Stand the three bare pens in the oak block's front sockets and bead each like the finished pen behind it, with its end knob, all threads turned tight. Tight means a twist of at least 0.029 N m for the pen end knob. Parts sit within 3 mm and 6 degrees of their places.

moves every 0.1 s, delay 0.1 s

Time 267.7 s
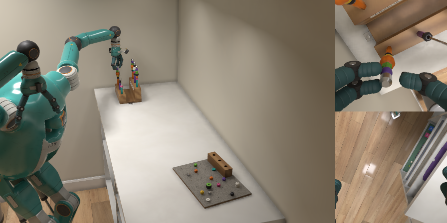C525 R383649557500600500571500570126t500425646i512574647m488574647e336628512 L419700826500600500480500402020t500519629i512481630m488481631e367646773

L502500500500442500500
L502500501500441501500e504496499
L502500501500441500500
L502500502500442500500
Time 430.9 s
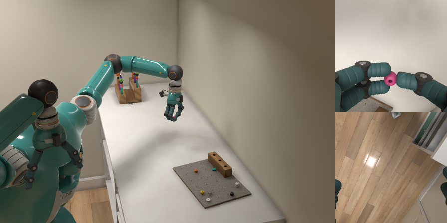C525 R421649468500600500570500571126t500425646i512574647m488574647e376628422 L506705658500600499559501581005t500513629i512491630m488491630e435642680

B484521500
B481525500
B479529500
B477531500
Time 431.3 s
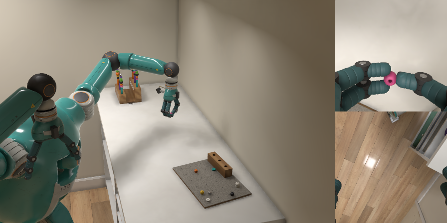C525 R417649480500600500570500571126t500425646i512574647m488574647e372628432 L502705669500600499559501581005t500513629i512491630m488491630e431642690

B475534500
B473535499
B472536499
B472537500
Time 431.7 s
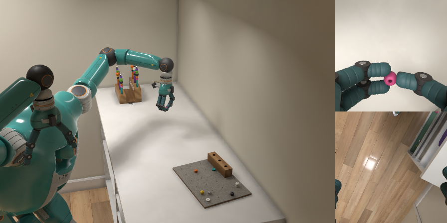C525 R410649498500600500570500571126t500425646i512574647m488574647e365628450 L496705687500600499559501581005t500513629i512491630m488491630e425642707

B473536500
B474535500
B475534500
B477532500
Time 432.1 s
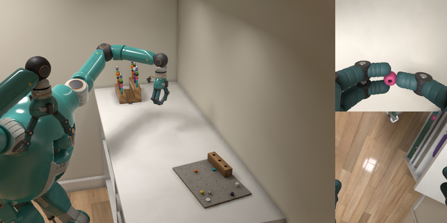C525 R403649516500600500570500571126t500425646i512574647m488574647e358628468 L489705706500600499559501581005t500513629i512491630m488491630e418642726

B478529500
B481525500
B484521500
B488517500
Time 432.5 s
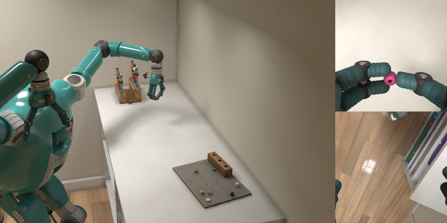C525 R398649531500600500570500571126t500425646i512574647m488574647e353628483 L484705720500600499559501581005t500513629i512491630m488491630e413642741

B491512500
B494507500
hold
hold
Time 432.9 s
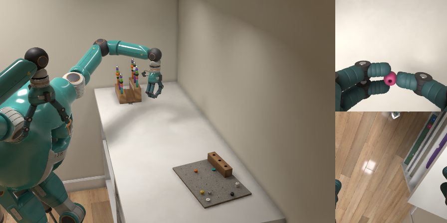C525 R396649536500600500570500571126t500425646i512574647m488574647e350628490 L482705726500600499559501581005t500513629i512491630m488491630e410642748

hold
hold
hold
hold
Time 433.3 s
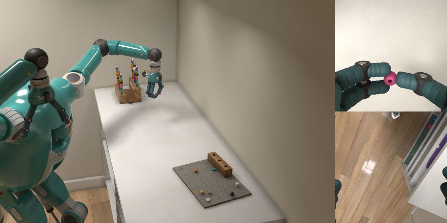C525 R396649536500600500570500571126t500425646i512574647m488574647e350628490 L482705725500600499559501581005t500513629i512491630m488491630e410642748

hold
L499499501
L495496508
L490492517500499500500
L484488527500498500500
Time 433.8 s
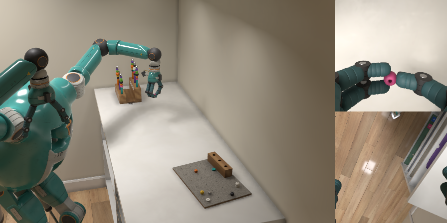C525 R396649536500600500570500571126t500425646i512574647m488574647e350628490 L481704726500600499559501581005t500513629i512491630m488491630e409642748

L480485534500497500500
L478483539500497500500
L476482541500497500500
L476482541500497501500e475498502
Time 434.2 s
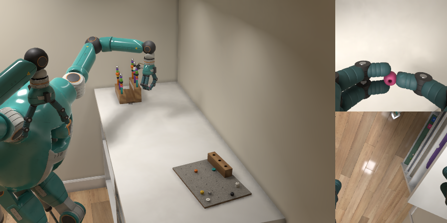C525 R396649536500600500570500571126t500425646i512574647m488574647e350628490 L473698741500600499556501583005t500513629i512491630m488491630e398640749

L476481541500497501500e478500502
L476482541500497500500e481499501
L475482542500497500500e483498500
L476482541500497500500
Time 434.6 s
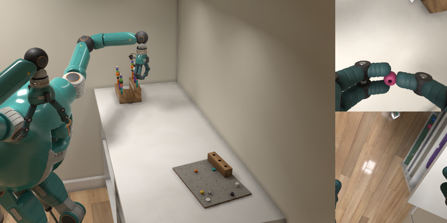C525 R396649536500600500570500571126t500425646i512574647m488574647e350628490 L462690759500600499552501585005t500513629i512491630m488491630e388639750

L476482541501497500500
L475484540501498501500
L473487541500497501500
L471496540500497500500e492503500
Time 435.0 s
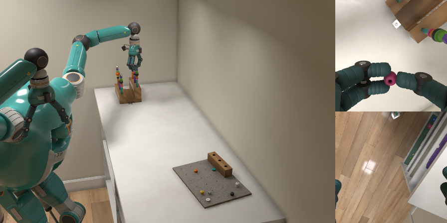C525 R396649536500600500570500571126t500425646i512574647m488574647e350628490 L451682777500600499549501587005t500513629i512491630m488491630e383637749

L469506538501497500500e490505501
L468515535501497500500e487506501
L468521531500497500500e486507501
L470524527500497500500e487508502
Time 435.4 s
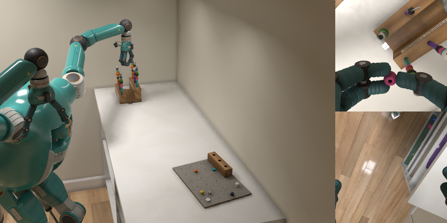C525 R396649536500600500570500571126t500425646i512574647m488574647e350628490 L438684794500600499545501590005t500513629i512491630m488491630e379639750

L474522522501497500500e490507502
L481516516e493506501
L487511511501499501500
L494505506
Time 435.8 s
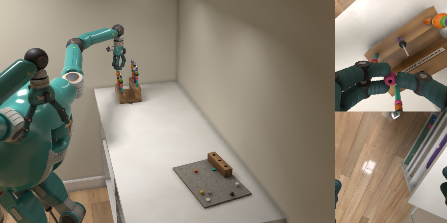C525 R396649536500600500570500571126t500425646i512574647m488574647e350628490 L426693803500600499541501591005t500513629i512491630m488491630e375642750

L498501502
L500500499500500500500
hold
L501500501
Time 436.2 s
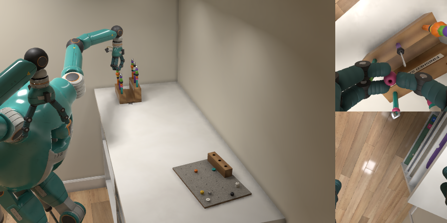C525 R396649536500600500570500571126t500425646i512574647m488574647e350628490 L424695805499600499541501591005t500513629i512491630m488491630e375643750

L501501506499500500500
L502502510
L502503511499500500500
L502503509
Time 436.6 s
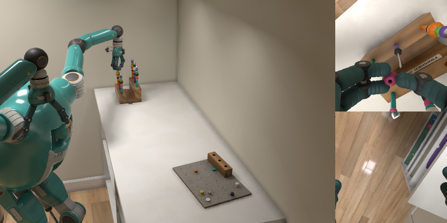C525 R396649536500600500570500571126t500425646i512574647m488574647e350628490 L425695807499600498541502591005t500513629i512491630m488491630e378643751

L501505505
L500506501
L500506500
L500506500
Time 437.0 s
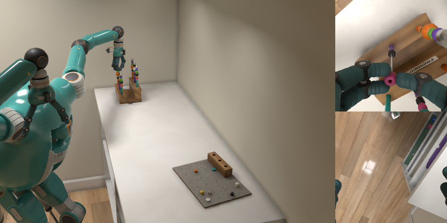C525 R396649536500600500570500571126t500425646i512574647m488574647e350628490 L425697810499600498541502591005t500513629i512491630m488491630e381644752

L500506500
L500506500
hold
L500501500
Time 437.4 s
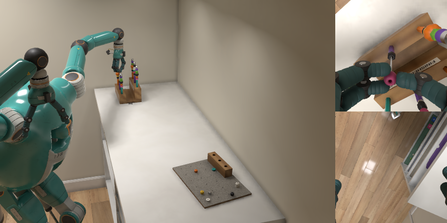C525 R396649536500600500570500571126t500425646i512574647m488574647e350628490 L425700810499600498541502591005t500513629i512491630m488491630e380645752

hold
hold
L500509500
L500518500
L500524500
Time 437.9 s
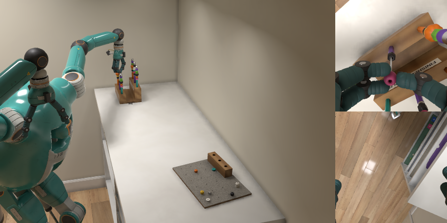C525 R396649536500600500570500571126t500425646i512574647m488574647e350628490 L425701809499600498541502591005t500513629i512491630m488491630e380646752

L499525500
L499521500e497510503
L500516500
L500509500
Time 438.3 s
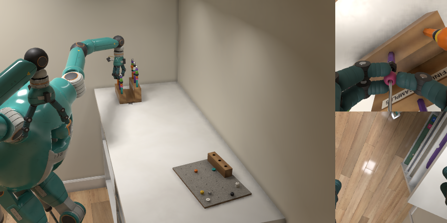C525 R396649536500600500570500571126t500425646i512574647m488574647e350628490 L425712809499600497541503591005t500513629i512491630m488491630e379649753

hold
hold
hold
hold
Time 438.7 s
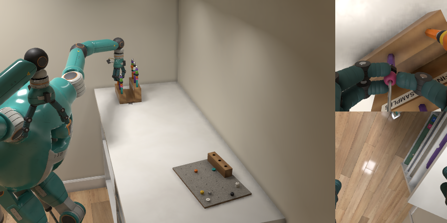C525 R396649536500600500570500571126t500425646i512574647m488574647e350628490 L425714809499600498541502591005t500513629i512492630m488491630e378650753

hold
L500500501
L499500501
hold
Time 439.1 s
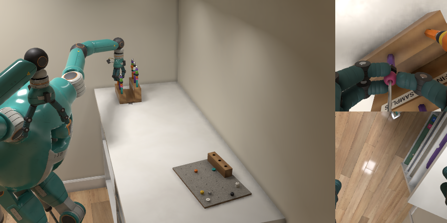C525 R396649536500600500570500571126t500425646i512574647m488574647e350628490 L425714809499600498541502591005t500513629i512492630m488491630e378650753

hold
hold
Lt500499500i500502499m500501499
Lt500499500i500501500m500501500
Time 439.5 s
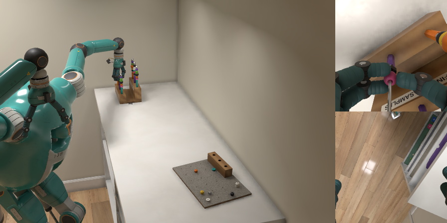C525 R396649536500600500570500571126t500425646i512574647m488574647e350628490 L425714809499600498541502591005t500513629i512492630m488491630e378650753

Lt500502500i500498500m500498500
Lt500503500i500497500m500497500
Lt500504500i500496500m500496500
Lt500505500i500493500m500493500
Lt500502500
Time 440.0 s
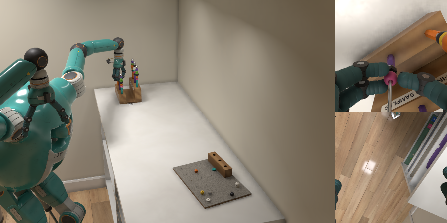C525 R396649536500600500570500571126t500425646i512574647m488574647e350628490 L425714809499600498541502591010t500516629i512489631m488489631e378650753

hold
Lt500499500
hold
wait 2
L500494500t500501500i500498500m500499500
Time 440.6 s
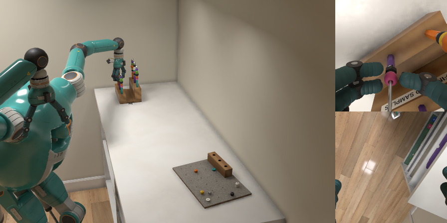C525 R396649536500600500570500571126t500425646i512574647m488574647e350628490 L425714809499600498541502591018t500518629i512483631m488483631e378650753

L500482500
L500469499501500500500i500499500
L500457499501500499500t500501500
L504455491501499499500e497485495
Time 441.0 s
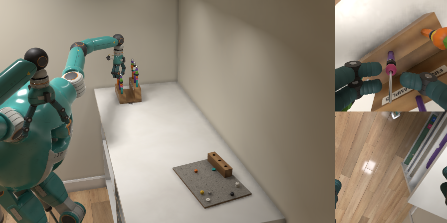C525 R396649536500600500570500571126t500425646i512574647m488574647e350628490 L425706809499600498541502591020t500519629i512482631m488482631e378647752

L512462476500498500500e492487494
L518471463500496500500
L522480456499495500500
L524485453498495500500
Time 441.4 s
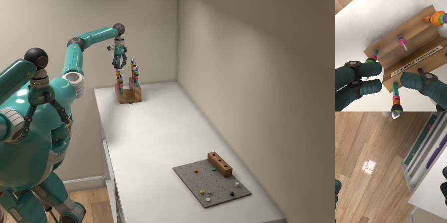C525 R396649536500600500570500571126t500425646i512574647m488574647e350628490 L429690800500600500538500593020t500519629i512482631m488482631e375641750

L525488451498496499500e496495497
L526491451498496499500e500497499
L527495451498495500500e505497500
L528501452498495500500e509497501
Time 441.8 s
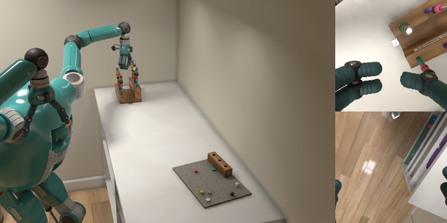C525 R396649536500600500570500571126t500425646i512574647m488574647e350628490 L440684779501600498531502595020t500519629i512482631m488482631e373637748

L529507452498495500500e512499501
L528510453498495500500e516500501
L529511453498495499500e519501502
L529512454498495499500e522501502
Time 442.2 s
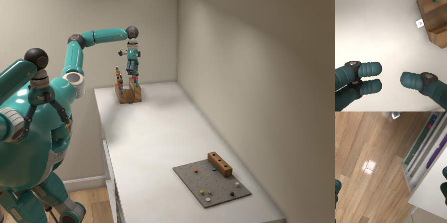C525 R396649536500600500570500571126t500425646i512574647m488574647e350628490 L453686758501600496524504597020t500519629i512482631m488482631e379636748

L529512454498495500500e526501501
L528512455498496500500e529501500
L527510458498496499500e528504500
L521509466499496500500
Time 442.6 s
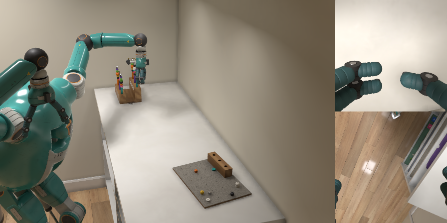C525 R396649536500600500570500571126t500425646i512574647m488574647e350628490 L465691738502600494517506598020t500519629i512482631m488482631e390637749

L515507475499497500500
L509504485
hold
hold
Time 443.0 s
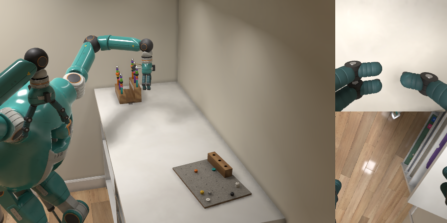C525 R396649536500600500570500571126t500425646i512574647m488574647e350628490 L472694726502600493513507599020t500519629i512482631m488482631e399638749

hold
B501498500
L501500500 B504494500
B509488500
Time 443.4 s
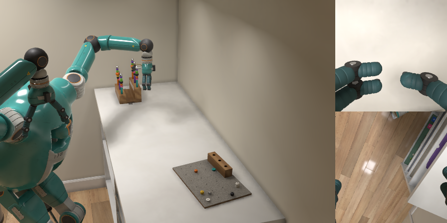C525 R396649536500600500570500571126t500425646i512574647m488574647e350628490 L472694726502600492513507599020t500519629i512482631m488482631e399638748

B514482500
B518476500
B521471500
B523468500
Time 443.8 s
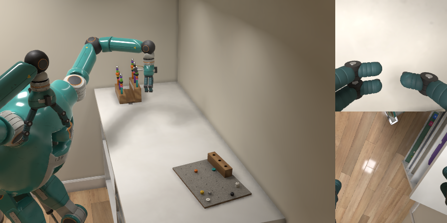C525 R399649527500600500570500571126t500425646i512574647m488574647e354628481 L476694717502600492513507599020t500519629i512482631m488482631e402638740

B524466500
B525465500
B525466500
B523468500
